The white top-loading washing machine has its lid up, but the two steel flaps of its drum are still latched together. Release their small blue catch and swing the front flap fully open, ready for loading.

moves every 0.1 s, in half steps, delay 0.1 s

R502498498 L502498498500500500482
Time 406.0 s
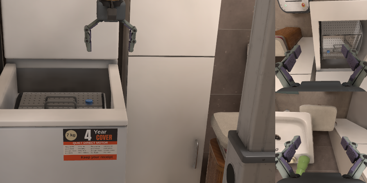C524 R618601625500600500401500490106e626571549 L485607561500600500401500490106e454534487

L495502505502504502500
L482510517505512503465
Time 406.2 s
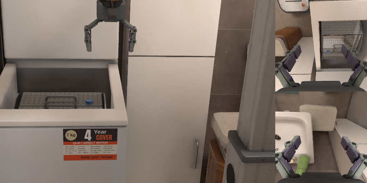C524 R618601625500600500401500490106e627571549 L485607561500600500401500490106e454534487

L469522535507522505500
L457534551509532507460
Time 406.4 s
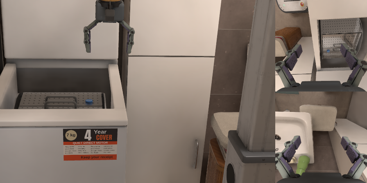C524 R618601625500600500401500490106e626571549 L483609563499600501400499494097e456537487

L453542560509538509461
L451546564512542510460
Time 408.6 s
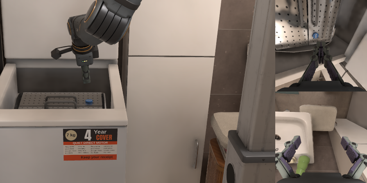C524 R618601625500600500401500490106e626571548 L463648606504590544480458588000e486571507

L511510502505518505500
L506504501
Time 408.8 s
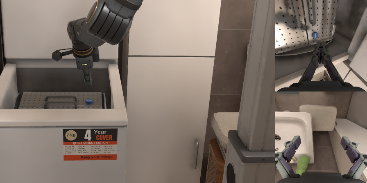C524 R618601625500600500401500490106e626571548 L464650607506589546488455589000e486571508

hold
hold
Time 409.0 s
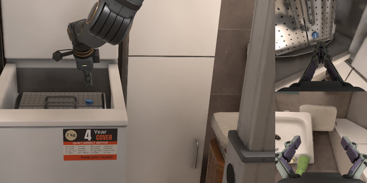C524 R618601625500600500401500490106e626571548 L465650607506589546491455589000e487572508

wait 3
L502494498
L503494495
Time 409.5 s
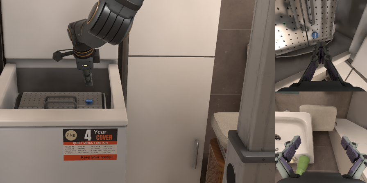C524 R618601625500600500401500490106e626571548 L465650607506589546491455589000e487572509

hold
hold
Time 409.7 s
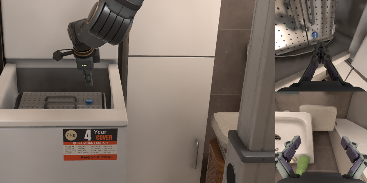C524 R618601625500600500401500490106e626571548 L465650607506589546491455589000e487572508

hold
L501518504
L502538510
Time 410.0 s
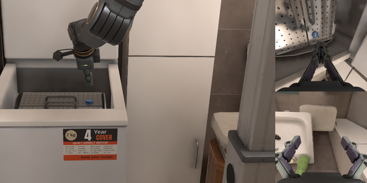C524 R618601625500600500401500490106e626571548 L465650607506589546491455589000e487572508

L502558514
L502564516
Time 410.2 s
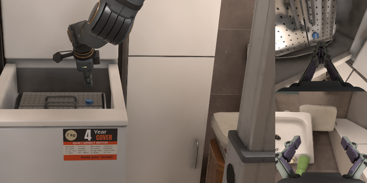C524 R618601625500600500401500490106e626571548 L465653608506589546491455589000e488572510

L502556512
L503542506
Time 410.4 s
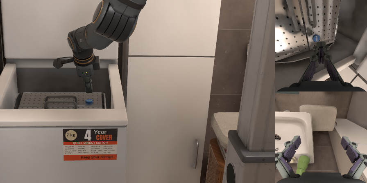C524 R618601625500600500401500490106e626571548 L465658609506589546491455589000e490572515

L502532502
L502526498
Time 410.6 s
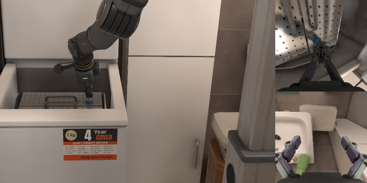C524 R618601625500600500401500490106e626571548 L465662610506589546491455589000e492571520

L500524498
L502524498
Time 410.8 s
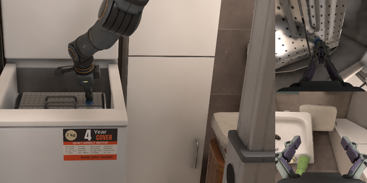C524 R618601625500600500401500490106e626571548 L465666610506589546491455589000e492571523

L502522498500500500500
L501518496
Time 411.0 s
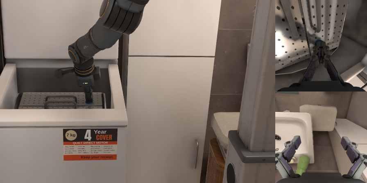C524 R619601625500600500401500490106e626571548 L465666611506588547491454588000e493570525

hold
hold
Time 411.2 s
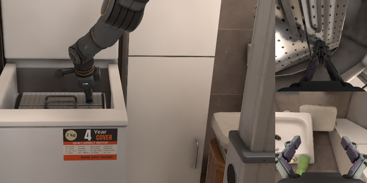C524 R619601625500600500401500490106e626571549 L465667611505588547491453588000e493569526

hold
L501494494496500499500
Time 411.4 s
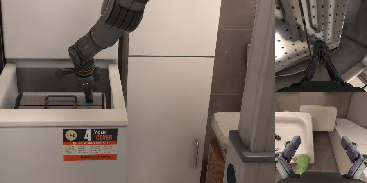C524 R619601625500600500401500490106e626571549 L465667611506588547491453588000e493570526

L501472494492498501500
L494446491491496507500
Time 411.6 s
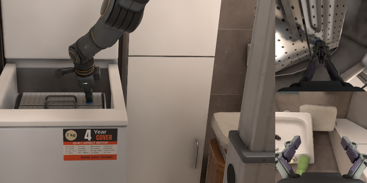C524 R619601625500600500401500490106e626571549 L465666611506588547491454588000e493570526

L484430486490494514510
L472436474489492520508
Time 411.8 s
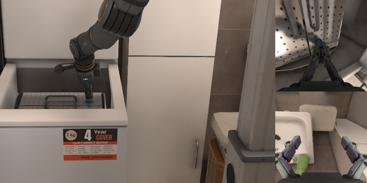C524 R618601626500600500401500490106e626571549 L464662611503590544491457590000e492571521

L460458462486490527513
L452480453485488531500
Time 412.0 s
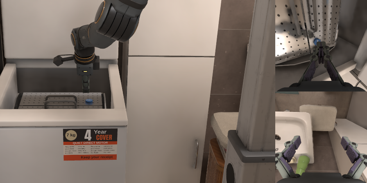C524 R618601625500600500401500490106e626571548 L462657609497591541492459591000e491572516

L446490450485486533518
L443496448485486533500
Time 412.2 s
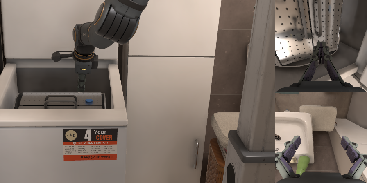C524 R618601625500600500401500490106e626571548 L457655604487592536492463592000e490573513

L443498448485486531521
L451504457488488526500
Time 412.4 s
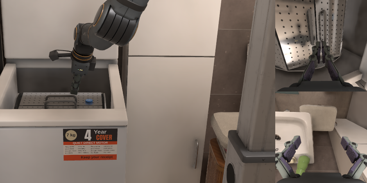C524 R618601625500600500401500490106e626571548 L452655600477592531491466594007e490573511

L459512468489490522500
L469524483
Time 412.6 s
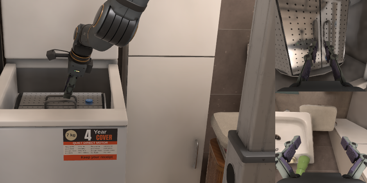C524 R618601625500600500401500490106e626571548 L448656597469591527491469595021e490573510

L477532496
L482536503
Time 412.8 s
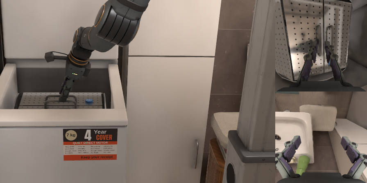C524 R618601625500600500401500490106e626571548 L446657595465590525490470595021e491573511

L489534506500500502479
L495522505
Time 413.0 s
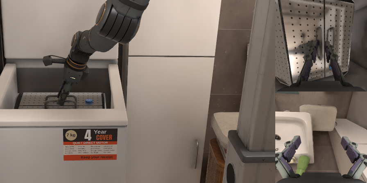C524 R618601625500600500401500490106e626571548 L443662596464590524490471595021e491573514

L498510502
hold
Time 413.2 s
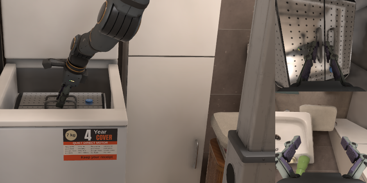C524 R618601625500600500401500490106e626571548 L443664597464590524490470595021e492572517

hold
hold
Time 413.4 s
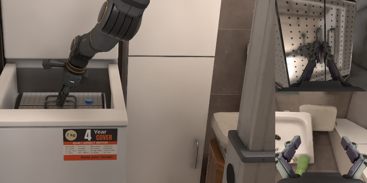C524 R618601625500600500401500490106e626571548 L443664596464590524490470595007e492572518

hold
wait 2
L501488496502500502500
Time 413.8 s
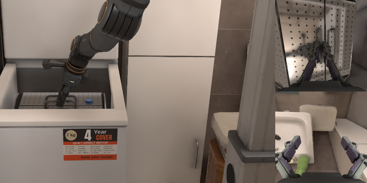C524 R618601625500600500401500490106e626571548 L443664596464590524490471595007e492572518

L501480494504500501500
L502470489509500503500
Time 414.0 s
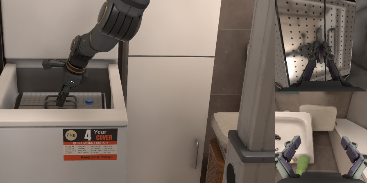C524 R618601625500600500401500490106e626571548 L443664596464590524490470595007e492572518

L501460484511500502500
L502448475513498504500
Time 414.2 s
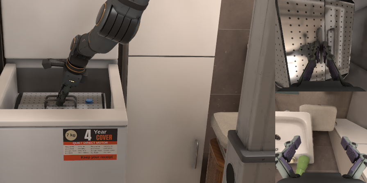C524 R618601626500600500401500490106e626571548 L443662596464589527490468594007e492573515

L503442465515498506500
L503442457517498507500
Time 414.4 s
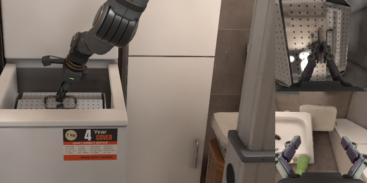C524 R618601625500600500401500490106e626571548 L443659595463588530490465593007e490573509

L504444449517498507500
L505450441517498507500
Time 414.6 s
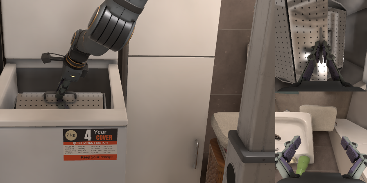C524 R618601625500600500401500490106e626571548 L443654591462586534490459591007e488573501

L506454434517498507500
L507464428519498507500
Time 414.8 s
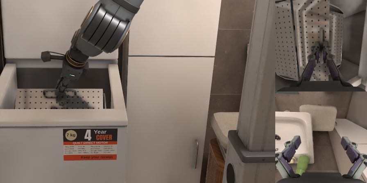C524 R618601625500600500401500490106e626571549 L444650587460583539490454588007e485571492

L506472424517498507500
L506482422517498507500
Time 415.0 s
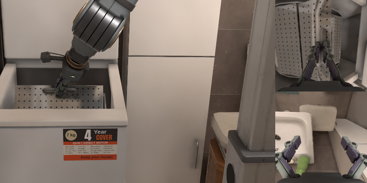C524 R618601625500600500401500490106e626571549 L445646580459579545490447584007e482568483

L506490422517498507500
L507500428515500508500
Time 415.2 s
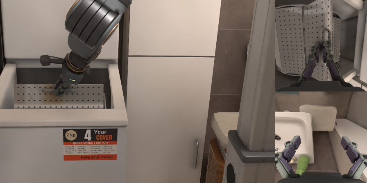C524 R618601625500600500401500490106e626571549 L445645574457576549491442581007e480563476

L506506434513500506500
L503510445509500505500
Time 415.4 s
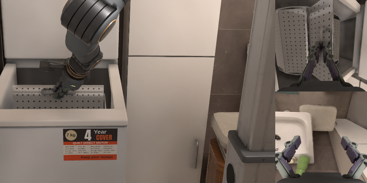C524 R618601625500600500401500490106e626571549 L446645568456572553491437578007e479560470

L503512455507500503500
L502508471
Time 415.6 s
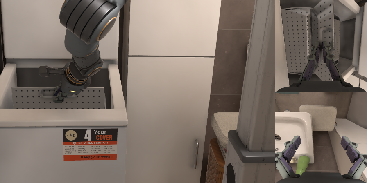C524 R618601625500600500401500490106e626571549 L446646564456570556492435575007e479558467

hold
hold
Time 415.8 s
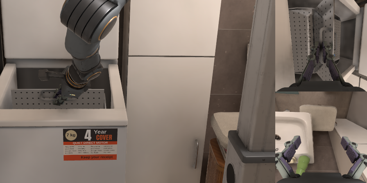C524 R618601625500600500401500490106e626571549 L447647562456569557492434575007e479557465

L499500494
hold
L499500494498500502510
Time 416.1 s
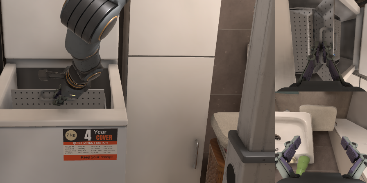C524 R618601625500600500401500490106e626571549 L447647562456569557492434575007e479557465

L499500494498500502509
hold
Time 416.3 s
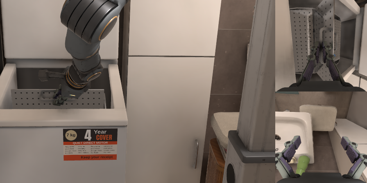C524 R618601625500600500401500490106e626571549 L446647561455570556492434575009e479557465

L501498496
L503496495500500502500
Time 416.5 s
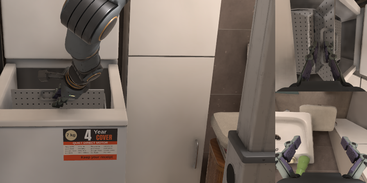C524 R618601625500600500401500490106e626571549 L446647561455570556492434575016e480558465

L510486488
L519474479
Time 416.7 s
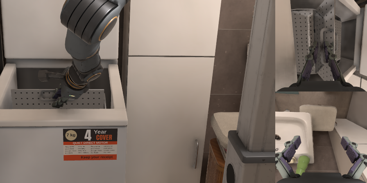C524 R618601625500600500401500490106e626571549 L446647561455569556492434575016e480557465

L528462469
L535454466502500500540
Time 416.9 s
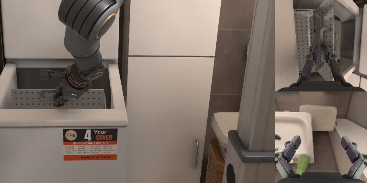C524 R618601625500600500401500490106e626571549 L448645559455569556492434575016e479556464

L549448464502500500540
L563444464504500501540
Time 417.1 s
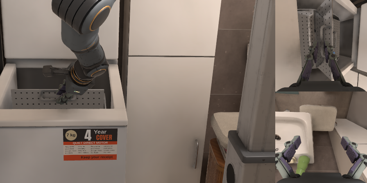C524 R618601625500600500401500490106e626571549 L450642557455569556493434575016e476552461

L571442464506500501540
L570442467506500501540
